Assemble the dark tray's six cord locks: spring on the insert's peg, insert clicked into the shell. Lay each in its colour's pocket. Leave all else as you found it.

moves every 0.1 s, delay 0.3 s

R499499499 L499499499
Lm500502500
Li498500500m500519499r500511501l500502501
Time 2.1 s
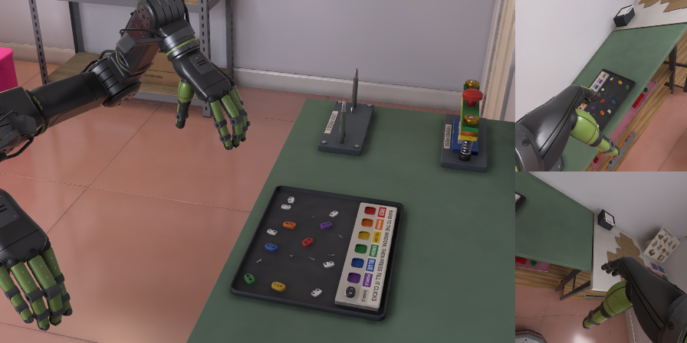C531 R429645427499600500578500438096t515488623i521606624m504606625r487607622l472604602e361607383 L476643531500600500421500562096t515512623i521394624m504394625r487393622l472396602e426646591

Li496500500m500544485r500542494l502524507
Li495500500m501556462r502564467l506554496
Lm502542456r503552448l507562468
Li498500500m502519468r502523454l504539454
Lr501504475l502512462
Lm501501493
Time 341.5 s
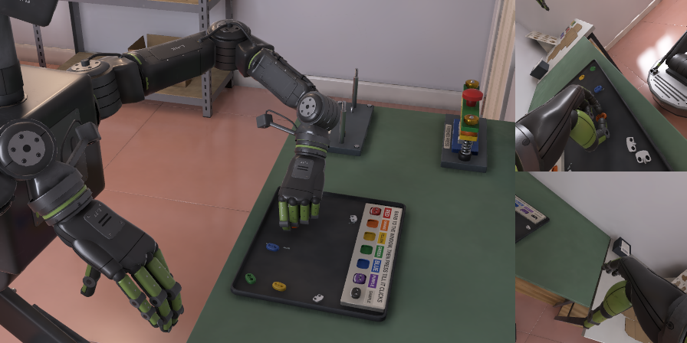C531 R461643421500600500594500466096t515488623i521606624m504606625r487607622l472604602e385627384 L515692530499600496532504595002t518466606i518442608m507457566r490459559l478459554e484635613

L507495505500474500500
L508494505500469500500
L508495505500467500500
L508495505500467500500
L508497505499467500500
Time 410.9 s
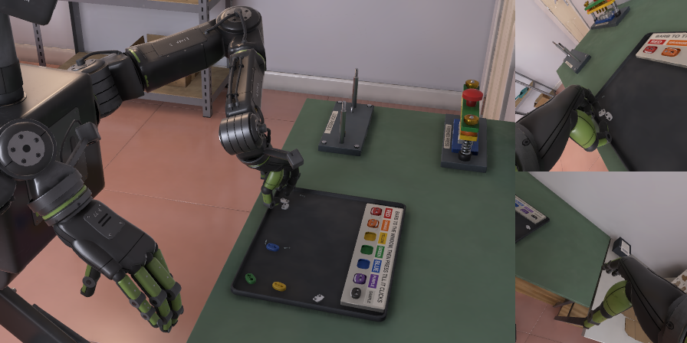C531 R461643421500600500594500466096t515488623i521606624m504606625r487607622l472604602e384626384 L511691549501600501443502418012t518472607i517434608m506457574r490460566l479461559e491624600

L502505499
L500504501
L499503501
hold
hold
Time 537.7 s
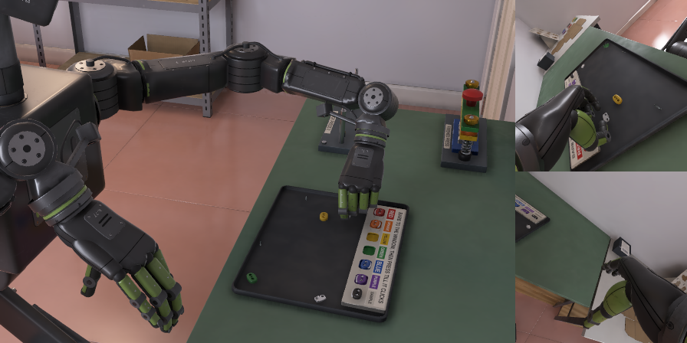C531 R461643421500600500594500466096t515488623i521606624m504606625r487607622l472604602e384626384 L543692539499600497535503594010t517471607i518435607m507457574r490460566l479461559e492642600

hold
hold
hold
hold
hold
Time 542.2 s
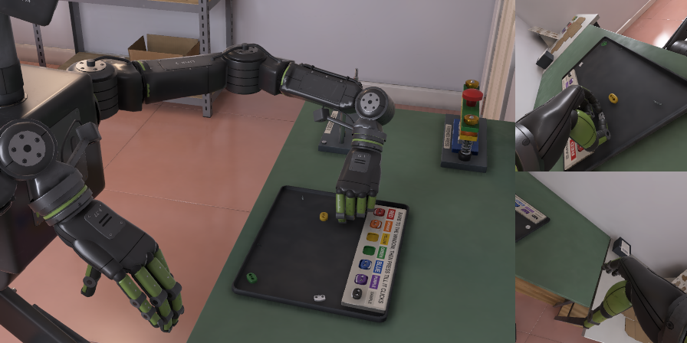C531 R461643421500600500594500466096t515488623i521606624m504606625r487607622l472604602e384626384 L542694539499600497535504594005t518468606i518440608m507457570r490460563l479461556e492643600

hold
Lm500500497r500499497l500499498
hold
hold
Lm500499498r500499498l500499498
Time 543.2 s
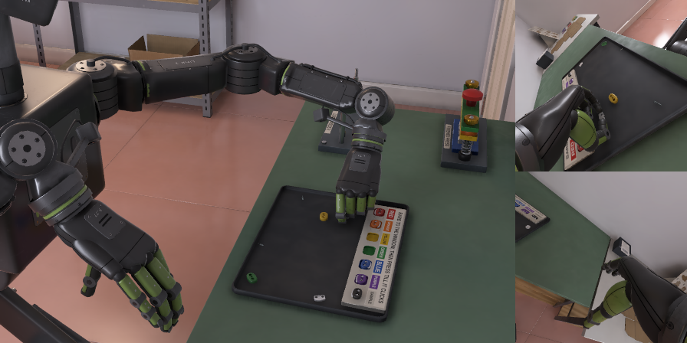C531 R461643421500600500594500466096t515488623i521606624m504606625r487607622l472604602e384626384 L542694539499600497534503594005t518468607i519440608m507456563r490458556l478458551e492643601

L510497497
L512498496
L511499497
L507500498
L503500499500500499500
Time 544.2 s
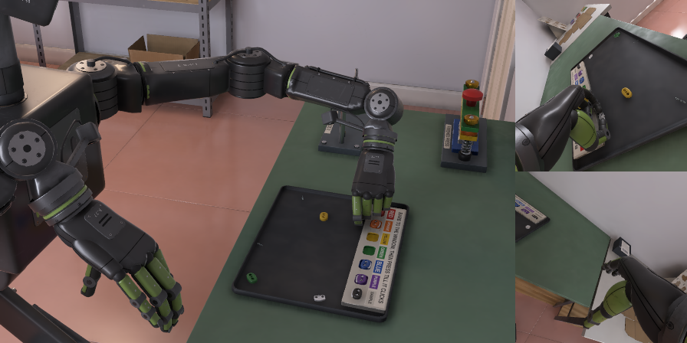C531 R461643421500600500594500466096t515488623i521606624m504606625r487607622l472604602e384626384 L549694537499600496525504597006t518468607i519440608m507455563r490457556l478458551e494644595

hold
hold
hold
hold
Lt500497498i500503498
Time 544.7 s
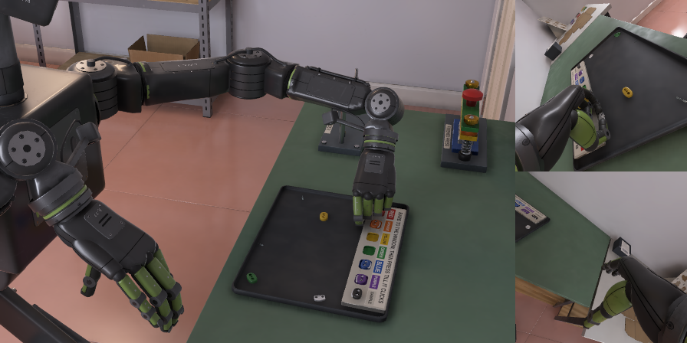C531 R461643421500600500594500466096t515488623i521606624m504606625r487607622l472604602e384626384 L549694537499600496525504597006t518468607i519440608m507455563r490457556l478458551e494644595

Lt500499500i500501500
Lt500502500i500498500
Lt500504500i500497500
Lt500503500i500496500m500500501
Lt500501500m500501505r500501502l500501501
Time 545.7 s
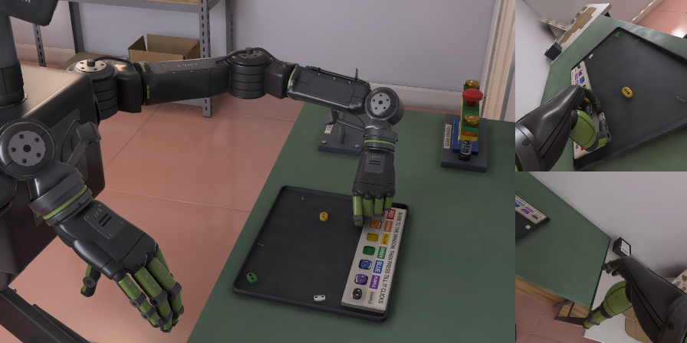C531 R461643421500600500594500466096t515488623i521606624m504606625r487607622l472604602e384626384 L549694537499600496525504597010t518471607i518436608m507456568r490458559l478460554e494644595

Ll500500502
hold
hold
Ll500499501
hold
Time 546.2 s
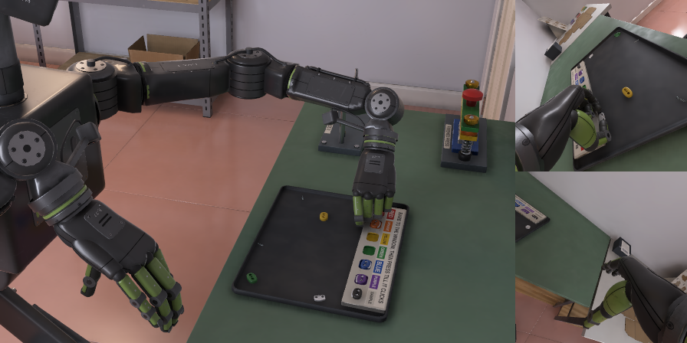C531 R461643421500600500594500466096t515488623i521606624m504606625r487607622l472604602e384626384 L549694537499600496525504597010t518471607i517436608m507457574r490460566l479462558e494644595

L499498500
L499496500e500495500
L500493500
L499490501500499500500
L496491503500494500500
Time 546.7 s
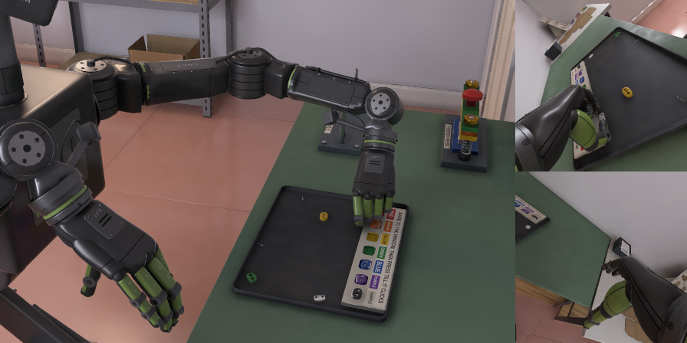C531 R461643421500600500594500466096t515488623i521606624m504606625r487607622l472604602e384626384 L549694537499600496525504597010t518471607i517436608m507457574r490460566l478461559e494643595

L493492506500487500500t500495500i501505500
L488493511500477500500i501506500
L483491514500469500500
Re500500500 L480490515499466500500i500504500e469489544
L479492514499466500500t499499500
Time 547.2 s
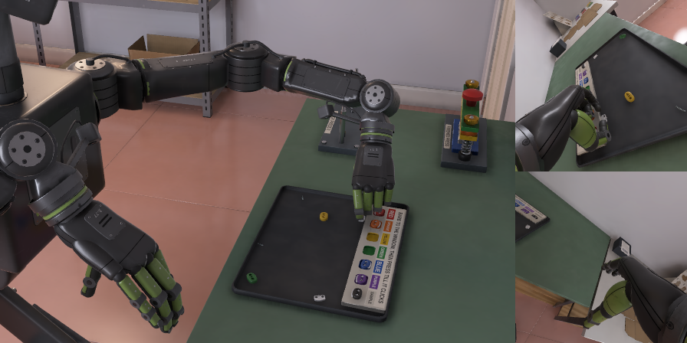C531 R461643421500600500594500466096t515488623i521606624m504606625r487607622l472604602e384626384 L548690538499600497512503599006t518469607i518438608m507457574r490460566l478461559e490640605

L480494514499466501500t499498500
L480495513499465501500t499497499i500501499
L480498513499465501500t500500499i500503498
L480501513499465501500t500498500i500500499
L480503514500465501500t501499499i501503499
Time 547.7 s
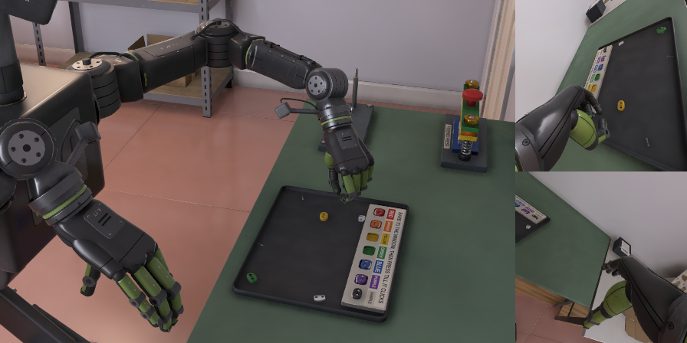C531 R461643421500600500594500466096t515488623i521606624m504606625r487607622l472604602e384626384 L537686547501600497445503583000t517464607i518443608m507457574r490460566l478461559e474636625

L481505514500465501500t501495497i501505497m500500497r500500497l501500498
L482506513500465500500t500499500i500499500m500500501r499500500l500500501
L483507513500465500500t500501501i499497501r500500501l500500501
L486506511500471500500
L490505508500480501500
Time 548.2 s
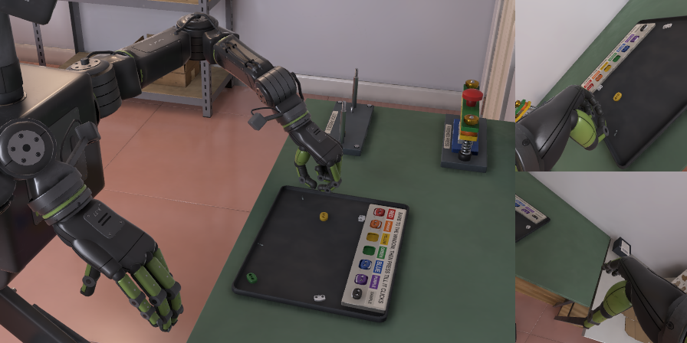C531 R461643421500600500594500466096t515488623i521606624m504606625r487607622l472604602e384626384 L527688554502600498408503539000t518461605i519447606m507457572r490460565l479461558e466637631

L495503504500489501500
hold
hold
hold
hold
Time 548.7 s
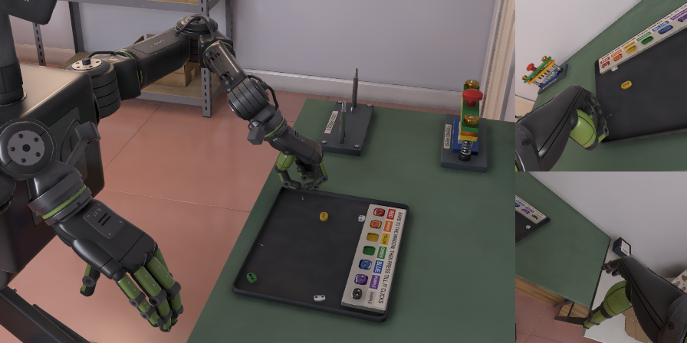C531 R461643421500600500594500466096t515488623i521606624m504606625r487607622l472604602e384626384 L522691559503600498400503501000t518463606i519443607m507457575r490460566l478461560e466638631

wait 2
L500503493501493499500e512495491
L501506488501487498500
L501506490501490498500
L500505497
L499503500
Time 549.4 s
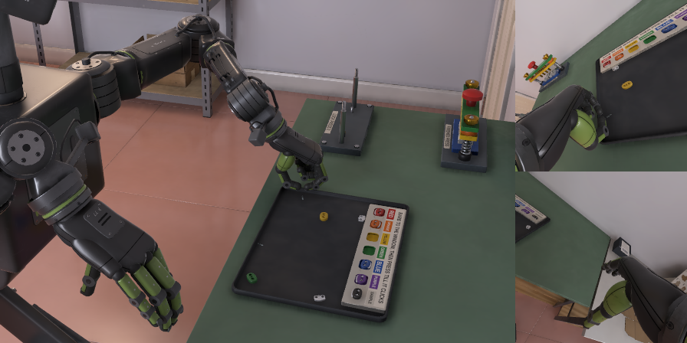C531 R461643421500600500594500466096t515488623i521606624m504606625r487607622l472604602e384626384 L522692557503600499400503495000t518463606i519443607m507457575r490460566l478461560e471637627

L499502501
hold
L500501500
hold
hold
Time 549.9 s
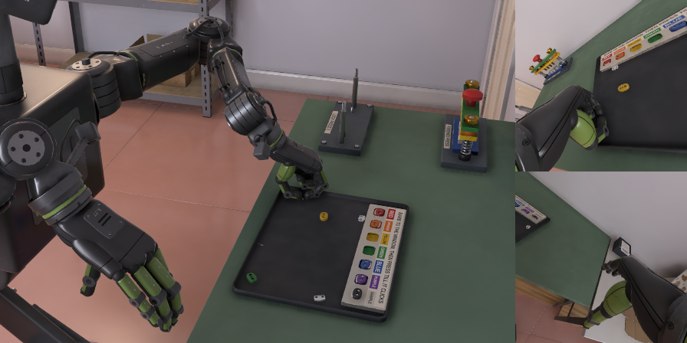C531 R461643421500600500594500466096t515488623i521606624m504606625r487607622l472604602e384626384 L522694555504600500401504489000t518463606i519443607m507457575r490460566l478461560e473637626

hold
L500498500
hold
hold
hold
hold
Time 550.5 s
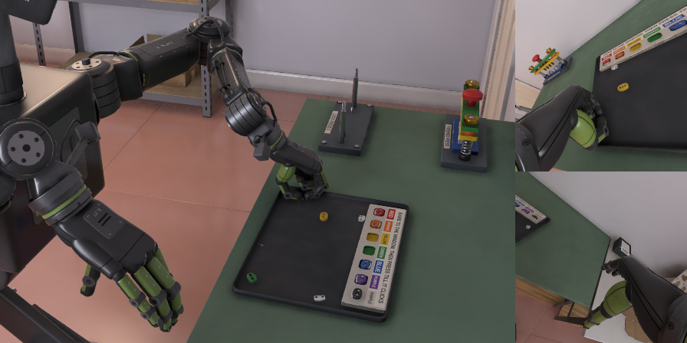C531 R461643421500600500594500466096t515488623i521606624m504606625r487607622l472604602e384626384 L523694555504600500401504489000t518463606i519443607m507457575r490460566l478461560e473637626

L500500500
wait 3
Lt500495500i501504500
hold
Li501504500
Lt500501500i499500500
Lt500499499i500502499m500500498r500500498l501500498
Lm500500497r500500497
Lt500498499m500500497l501500497
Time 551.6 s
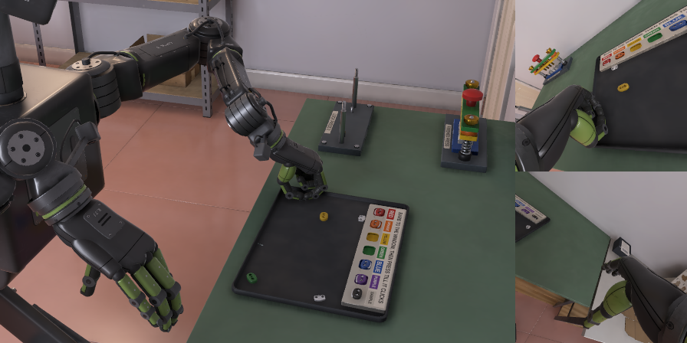C531 R461643421500600500594500466096t515488623i521606624m504606625r487607622l472604602e384626384 L523694555505600500401504489000t518460607i519446608m507457575r490460566l478461560e473637625

Lm500500497r500500497
Lm500500497l500500498
L499499500r500499498l500499498
L499497500m500500498
L500494500
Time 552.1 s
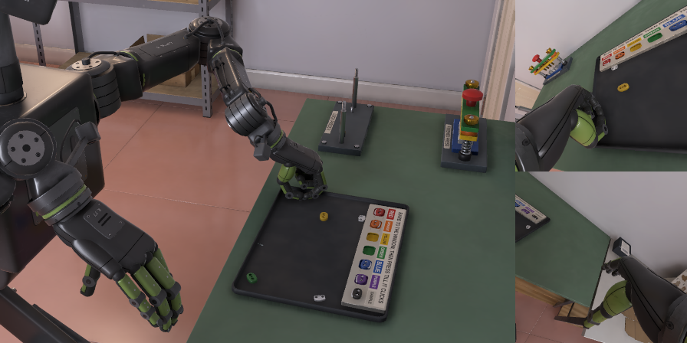C531 R461643421500600500594500466096t515488623i521606624m504606625r487607622l472604602e384626384 L523694555504600500401504489000t518460606i519447608m507456570r490460562l479461556e473637625

L500490500r499499499
L500491500
L499495500
hold
L500499500
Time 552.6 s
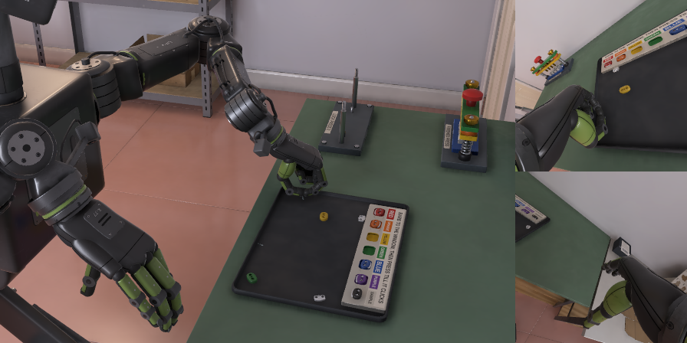C531 R461643421500600500594500466096t515488623i521606624m504606625r487607622l472604602e384626384 L522691555504600500401504489000t518459606i519447607m507456569r490459561l479460555e473637626

hold
hold
hold
hold
hold
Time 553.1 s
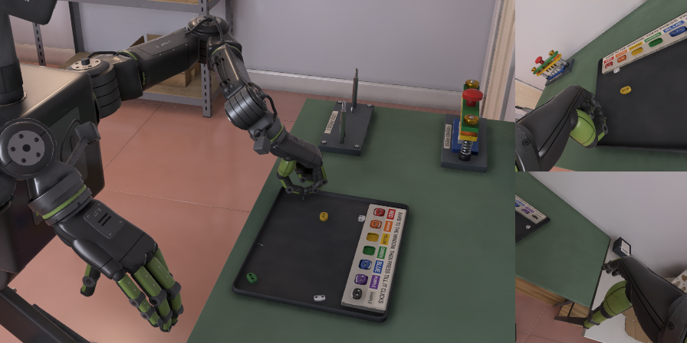C531 R461643421500600500594500466096t515488623i521606624m504606625r487607622l472604602e384626384 L522691555504600500401504489000t518459606i519447607m507456569r490459561l479460555e473637626

hold
hold
hold
hold
hold
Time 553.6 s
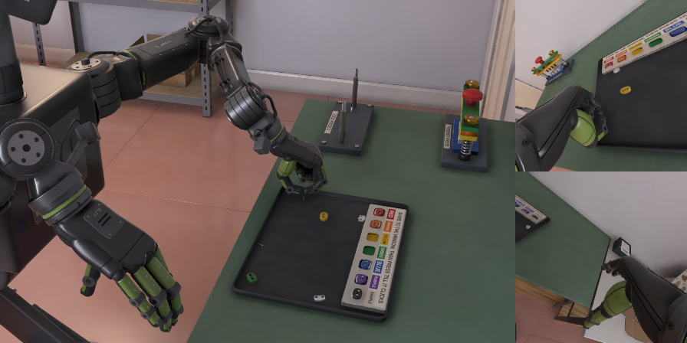C531 R461643421500600500594500466096t515488623i521606624m504606625r487607622l472604602e384626384 L522691555504600500401504489000t518459606i519447607m507456569r490459561l479460555e473637626

hold
hold
hold
hold
hold
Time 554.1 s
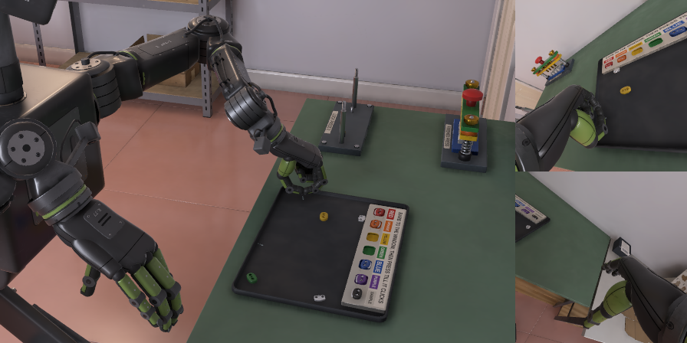C531 R461643421500600500594500466096t515488623i521606624m504606625r487607622l472604602e384626384 L522691555504600500401504489000t518459606i519447607m507456569r490459561l479460555e473637626

hold
hold
hold
hold
hold
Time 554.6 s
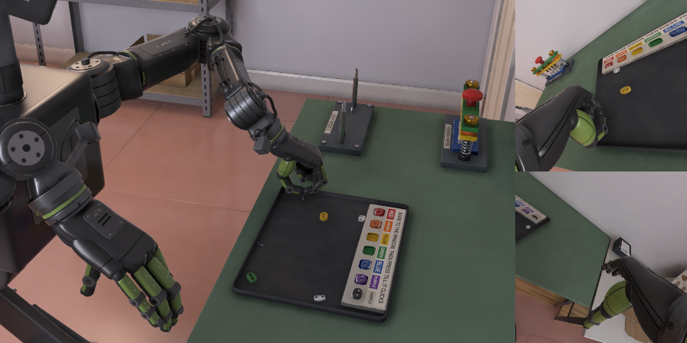C531 R461643421500600500594500466096t515488623i521606624m504606625r487607622l472604602e384626384 L522691555504600500401504489000t518459606i519447607m507456569r490459561l479460555e473637626

hold
L499499507500500501500
L498499513t500500499i500500499m500500502r500500501l500500501
L499499511499500501500t500502500i499498500r500500502l501501503
L499499504t500503501i499496501m499499504r500499503
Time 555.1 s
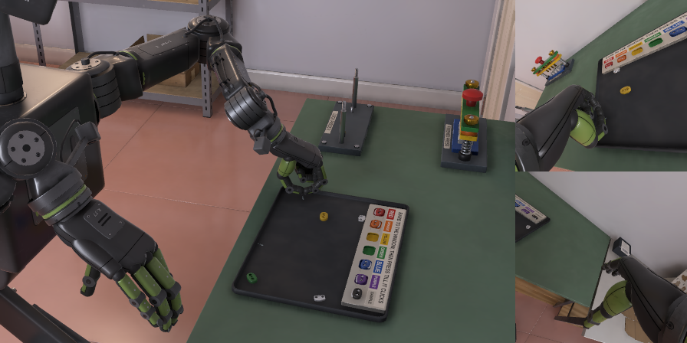C531 R461643421500600500594500466096t515488623i521606624m504606625r487607622l472604602e384626384 L522691556504600500401504489000t518459606i519447607m507456569r490459561l479460555e472637626

Lt500503501m499500502r500500502l500502503
Lm500500502r500500502l500500502
Lm500500502l500500502
Lr500500502
Lr500501501
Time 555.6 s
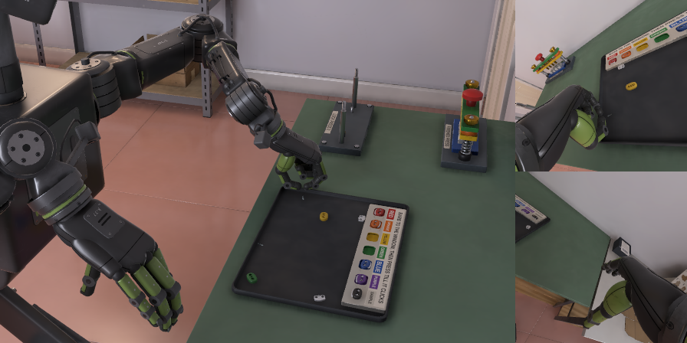C531 R461643421500600500594500466096t515488623i521606624m504606625r487607622l472604602e384626384 L522691559503600499401503489000t517463607i518443608m506456573r490459565l479461559e469637629

Lm500500501r500501501
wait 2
L501503492501501499500
L502506486501502499500
L502506489
L501505497
L500503500
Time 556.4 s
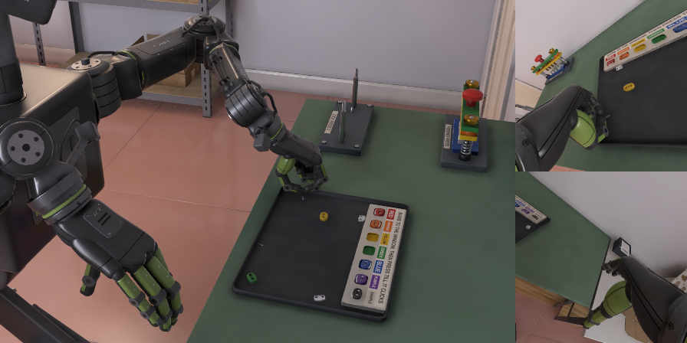C531 R461643421500600500594500466096t515488623i521606624m504606625r487607622l472604602e384626384 L522692556504600500401504490000t517463607i518443608m506456574r490460566l479461560e472637626

L499502501
L499501500
hold
L500500500
hold
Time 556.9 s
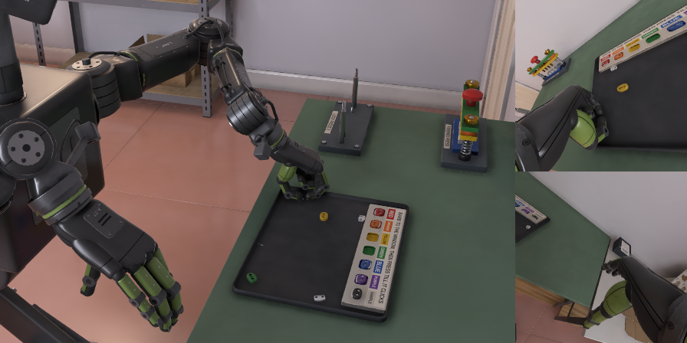C531 R461643421500600500594500466096t515488623i521606624m504606625r487607622l472604602e384626384 L523694555504600500401504491000t517463607i518443608m506456574r490460566l479461560e473638626

hold
hold
hold
hold
hold
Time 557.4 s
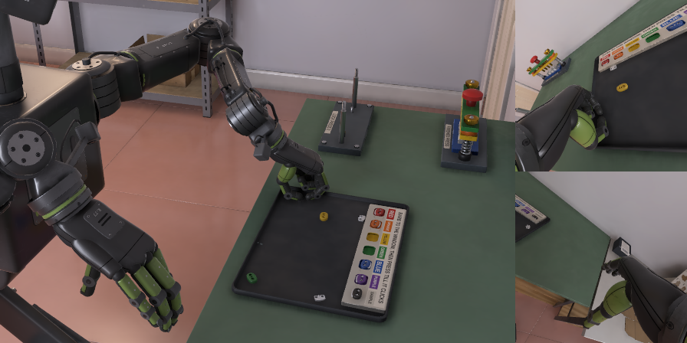C531 R461643421500600500594500466096t515488623i521606624m504606625r487607622l472604602e384626384 L523695555504600500401504491000t517463607i518443608m506456574r490460566l479461560e473638626

hold
hold
hold
hold
hold
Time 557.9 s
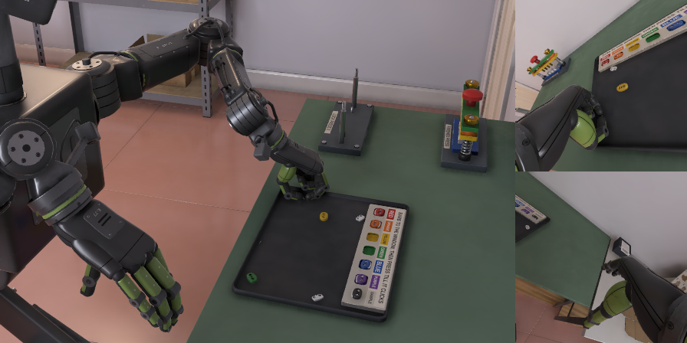C531 R461643421500600500594500466096t515488623i521606624m504606625r487607622l472604602e384626384 L523695555504600500401504491000t517463607i518443608m506456574r490460566l479461560e473638626

hold
hold
hold
hold
hold
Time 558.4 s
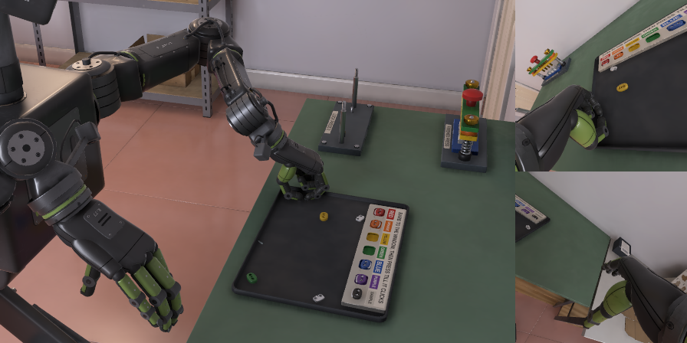C531 R461643421500600500594500466096t515488623i521606624m504606625r487607622l472604602e384626384 L523695555504600500401504491000t517463607i518443608m506456574r490460566l479461560e473638626

hold
hold
hold
hold
hold
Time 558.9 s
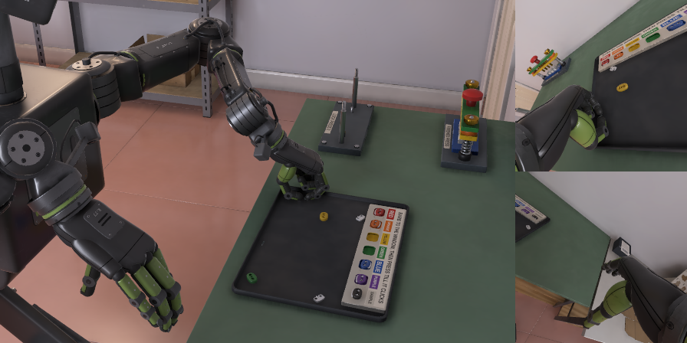C531 R461643421500600500594500466096t515488623i521606624m504606625r487607622l472604602e384626384 L523695555504600500401504491000t517463607i518443608m506456574r490460566l479461560e473638626

hold
hold
hold
hold
hold
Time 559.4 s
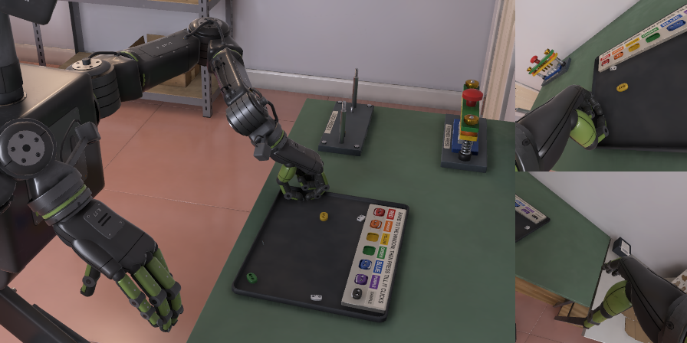C531 R461643421500600500594500466096t515488623i521606624m504606625r487607622l472604602e384626384 L523695555504600500401504491000t517463607i518443608m506456574r490460566l479461560e473638626

hold
hold
hold
hold
hold
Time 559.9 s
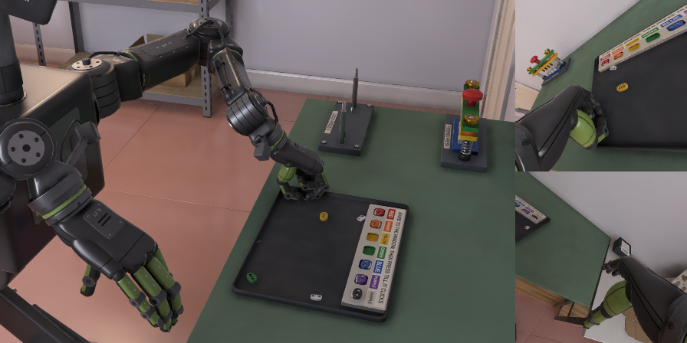C531 R461643421500600500594500466096t515488623i521606624m504606625r487607622l472604602e384626384 L523695555504600500401504491000t517463607i518443608m506456574r490460566l479461560e473638626

hold
hold
hold
hold
hold
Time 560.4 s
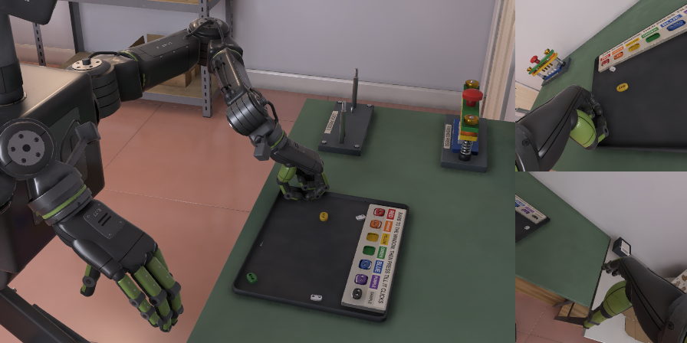C531 R461643421500600500594500466096t515488623i521606624m504606625r487607622l472604602e384626384 L523695555504600500401504491000t517463607i518443608m506456574r490460566l479461560e473638626

hold
hold
hold
hold
hold
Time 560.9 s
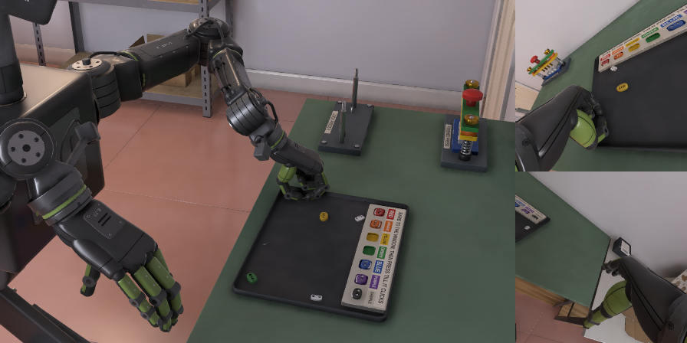C531 R461643421500600500594500466096t515488623i521606624m504606625r487607622l472604602e384626384 L523695555504600500401504491000t517463607i518443608m506456574r490460566l479461560e473638626

hold
hold
hold
hold
hold
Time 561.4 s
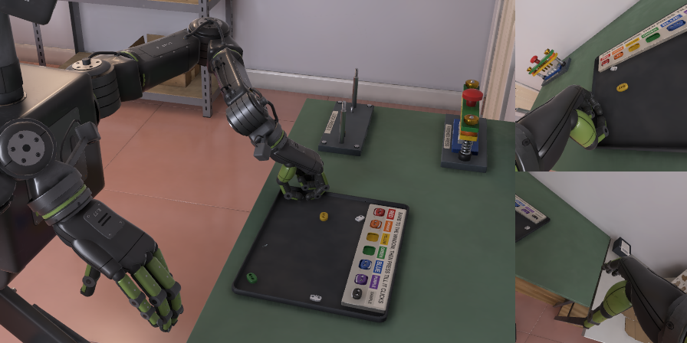C531 R461643421500600500594500466096t515488623i521606624m504606625r487607622l472604602e384626384 L523695555504600500401504491000t517463607i518443608m506456574r490460566l479461560e473638626

hold
hold
hold
hold
hold
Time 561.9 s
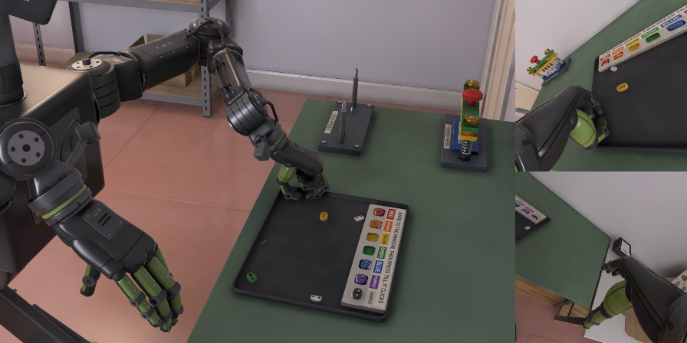C531 R461643421500600500594500466096t515488623i521606624m504606625r487607622l472604602e384626384 L523695555504600500401504491000t517463607i518443608m506456574r490460566l479461560e473638626

hold
hold
hold
hold
hold
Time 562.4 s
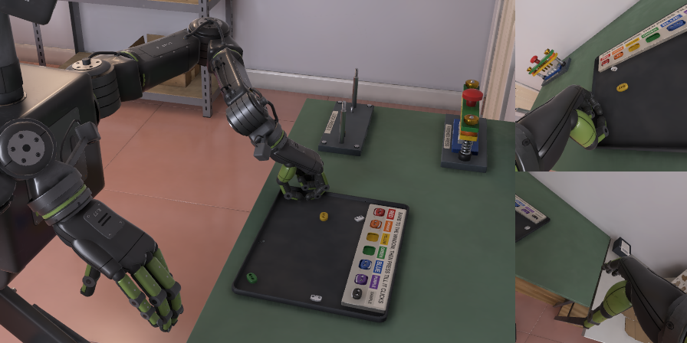C531 R461643421500600500594500466096t515488623i521606624m504606625r487607622l472604602e384626384 L523695555504600500401504491000t517463607i518443608m506456574r490460566l479461560e473638626

hold
hold
hold
hold
hold
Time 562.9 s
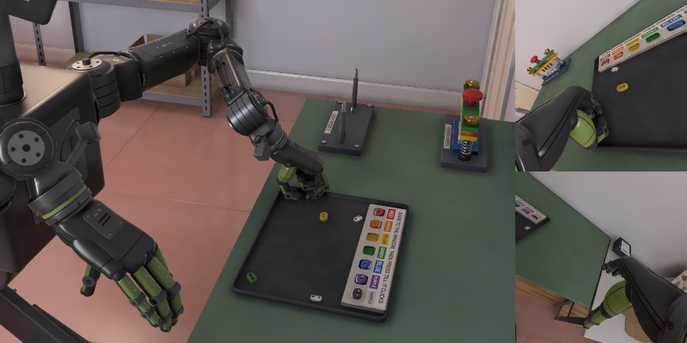C531 R461643421500600500594500466096t515488623i521606624m504606625r487607622l472604602e384626384 L523695555504600500401504491000t517463607i518443608m506456574r490460566l479461560e473638626

hold
hold
hold
hold
hold
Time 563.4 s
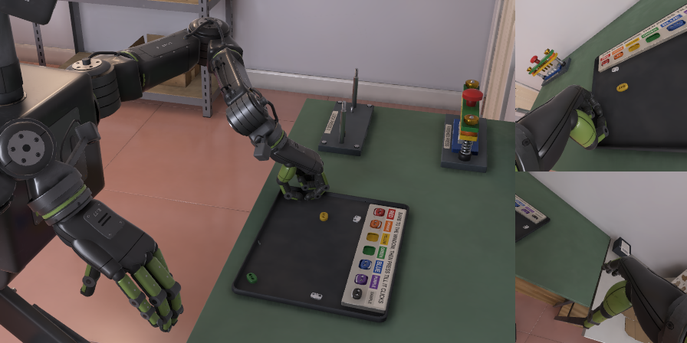C531 R461643421500600500594500466096t515488623i521606624m504606625r487607622l472604602e384626384 L523695555504600500401504491000t517463607i518443608m506456574r490460566l479461560e473638626

hold
hold
hold
hold
hold
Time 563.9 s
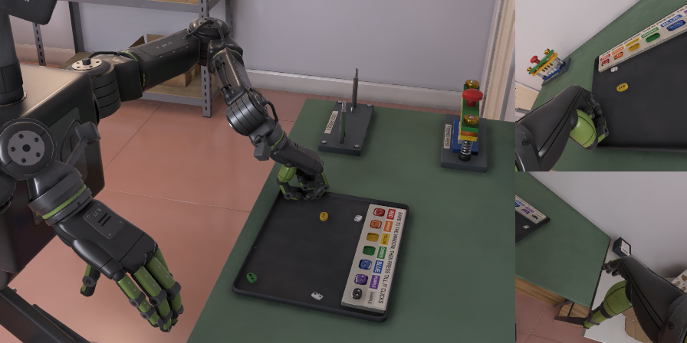C531 R461643421500600500594500466096t515488623i521606624m504606625r487607622l472604602e384626384 L523695555504600500401504491000t517463607i518443608m506456574r490460566l479461560e473638626

hold
hold
hold
hold
hold
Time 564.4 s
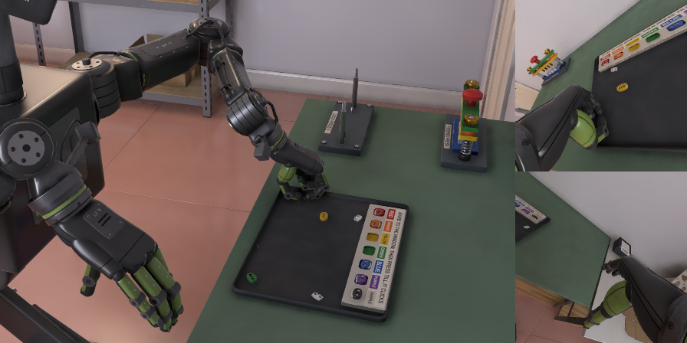C531 R461643421500600500594500466096t515488623i521606624m504606625r487607622l472604602e384626384 L523695555504600500401504491000t517463607i518443608m506456574r490460566l479461560e473638626

hold
hold
hold
hold
hold
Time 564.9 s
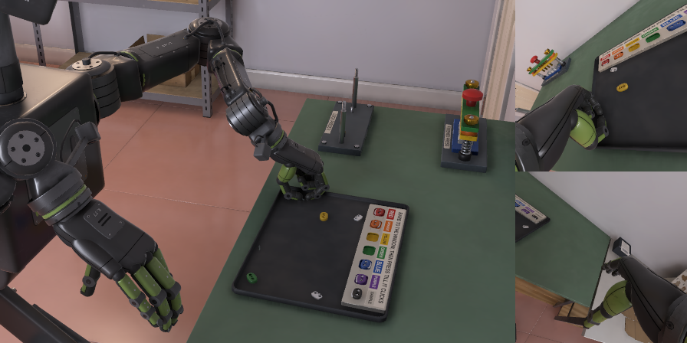C531 R461643421500600500594500466096t515488623i521606624m504606625r487607622l472604602e384626384 L523695555504600500401504491000t517463607i518443608m506456574r490460566l479461560e473638626

hold
hold
hold
hold
hold
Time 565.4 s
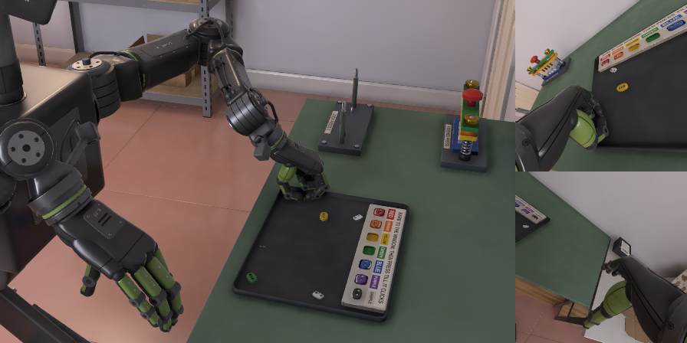C531 R461643421500600500594500466096t515488623i521606624m504606625r487607622l472604602e384626384 L523695555504600500401504491000t517463607i518443608m506456574r490460566l479461560e473638626

hold
hold
hold
hold
hold
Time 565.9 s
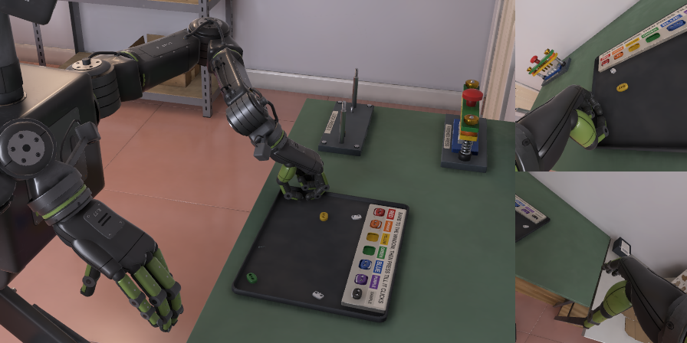C531 R461643421500600500594500466096t515488623i521606624m504606625r487607622l472604602e384626384 L523695555504600500401504491000t517463607i518443608m506456574r490460566l479461560e473638626

hold
hold
hold
hold
hold
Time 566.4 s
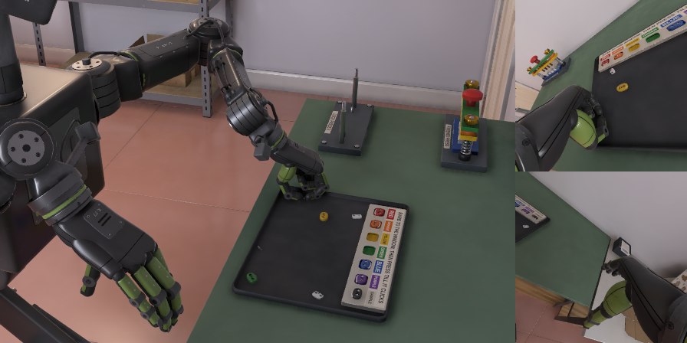C531 R461643421500600500594500466096t515488623i521606624m504606625r487607622l472604602e384626384 L523695555504600500401504491000t517463607i518443608m506456574r490460566l479461560e473638626

hold
hold
hold
hold
hold
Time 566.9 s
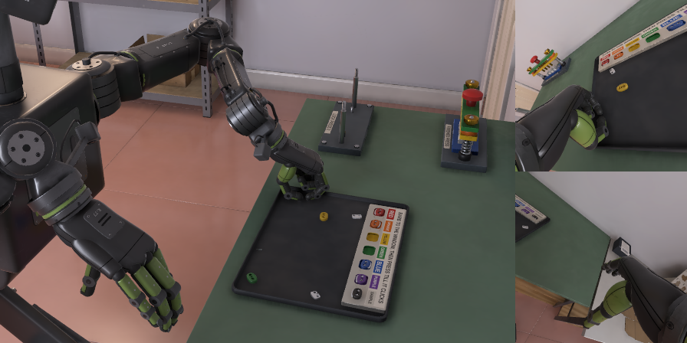C531 R461643421500600500594500466096t515488623i521606624m504606625r487607622l472604602e384626384 L523695555504600500401504491000t517463607i518443608m506456574r490460566l479461560e473638626

hold
hold
hold
hold
hold
